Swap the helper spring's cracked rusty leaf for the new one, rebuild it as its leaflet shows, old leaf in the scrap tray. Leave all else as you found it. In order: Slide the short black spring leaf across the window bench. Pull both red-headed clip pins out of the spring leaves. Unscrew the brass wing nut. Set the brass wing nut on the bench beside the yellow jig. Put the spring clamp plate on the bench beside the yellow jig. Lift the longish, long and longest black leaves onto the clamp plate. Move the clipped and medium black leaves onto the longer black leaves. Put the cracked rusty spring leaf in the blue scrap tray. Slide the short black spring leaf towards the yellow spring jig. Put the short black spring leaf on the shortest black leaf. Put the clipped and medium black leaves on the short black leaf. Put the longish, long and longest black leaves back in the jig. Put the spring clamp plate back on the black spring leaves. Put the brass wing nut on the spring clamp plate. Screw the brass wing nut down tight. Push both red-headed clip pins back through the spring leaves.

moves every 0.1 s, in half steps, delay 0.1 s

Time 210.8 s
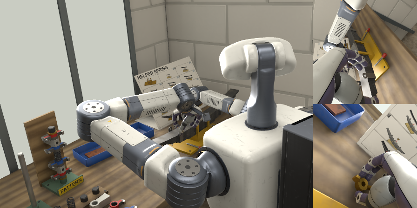C523 R516694639500600500424500565027t515525624i524567625m506567625r490540566l479539560e582645558 L517651552468591528434500425066t515494624i523412625m506413625r490460566l478461560e446601478

Rt500503500i500496500m500496500
Rt500503500i500496500m500496500
Rt500503500i500496500m500496500
Rt500501500i499500500m500499500
Rt501508498i499497499m500497498r500500499l500500499
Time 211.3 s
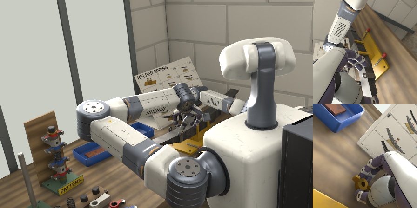C523 R516694639500600500424500565019t515528624i524563625m506562626r490540566l479539560e582645558 L517651552468591528434500425066t515494624i523412625m506413625r490460566l478461560e446601478

R500502500t502516495i499493498m500494497r500500497l500500497
Rt502521493i499490497m500491496l501500497
Rt502519494r500500497
Rt502520494i498490497m499490497r500500497l501501498
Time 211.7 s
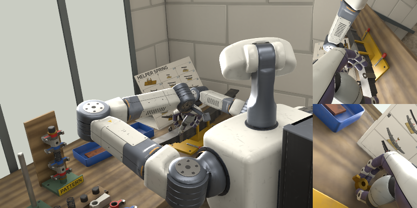C523 R516694639500600500424500565017t515530624i524562625m506562625r490540563l479539557e582645558 L517651552468591528434500425066t515494624i523412625m506413625r490460566l478461560e446601478

Rl500500498
Rr500500497l500500498
Rm500491496l500500498
Rr500501497l500501498
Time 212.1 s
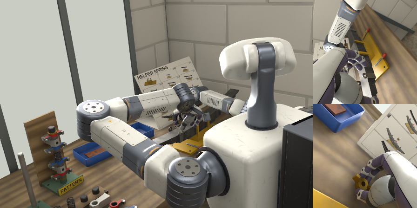C523 R516694639500600500424500565016t515530624i523562625m506561625r490540560l479540554e582645558 L517651552468591528434500425066t515494624i523412625m506413625r490460566l478461560e446601478

hold
Rt501520493l500501498
R500498500t500513496i499493498m500494498r499501498
R500494500
R500480500500498500500m500494497r500501499l500501499
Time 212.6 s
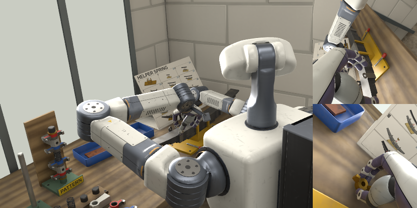C523 R516694639500600500424500565017t515530624i523562625m506562625r490541556l478541552e583645558 L517651552468591528434500425066t515494624i523412625m506413625r490460566l478461560e446601478

R500462500500496500500r500502499
R500440500500492500500
R500422500500488500500t501515496i499492498m499493497
R500408500500484500500t501517495i499491497m499492497e498446511
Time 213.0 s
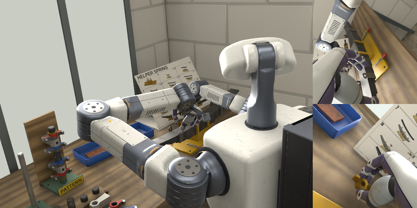C523 R516685639500600500421500562017t515530624i523562625m506562625r490543556l478542551e583642559 L517651552468591528434500425066t515494624i523412625m506413625r490460566l478461560e446601478

R500404500500482500500t501519494i499490496m499491496
R506408493500480500500t502520493m500490496
R514422480500478500500
R527440464500476500500i498490497
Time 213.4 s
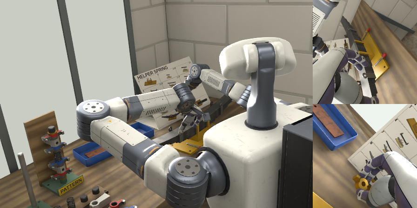C523 R517664638500600500413500549016t515531624i524562625m506562625r490543556l478542551e584631562 L517651552468591528434500425066t515494624i523412625m506413625r490460566l478461560e446601478

R544460447498474501500
R553480437497474499500
R550492435497480499500
R543500440498488501500
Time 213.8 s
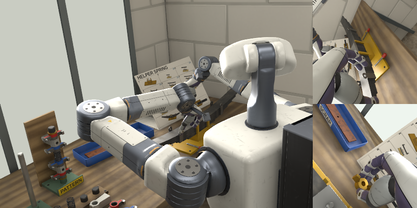C523 R526658627500600501406500534016t515531624i524562625m506562625r490543556l478542551e596635563 L518651552468591528434500425066t515494624i523412625m506413625r490460566l478461560e446601478

R540506448498494501500e570528492
R532508460e555516493
R521508472
R511504483
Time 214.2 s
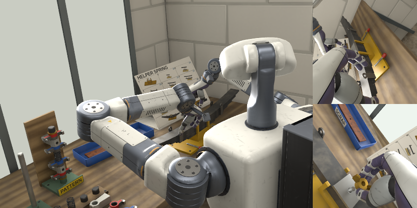C523 R533659617500600500405500530016t515531624i524562625m506562625r490543556l478542551e612642561 L518651552468591528434500425066t515494624i523412625m506413625r490460566l478461560e446601478

R504502494
hold
hold
hold
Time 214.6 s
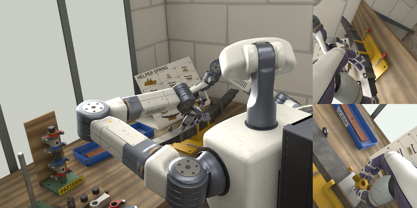C523 R534660616500600500405500530016t515531624i524562625m506562625r490543556l478542551e613642561 L517651552468591528434500425066t515494624i523412625m506413625r490460566l478461560e446601478

hold
R500500500502496499500
R502504499502494499500
R502508499500494500500
R503512501501496502500
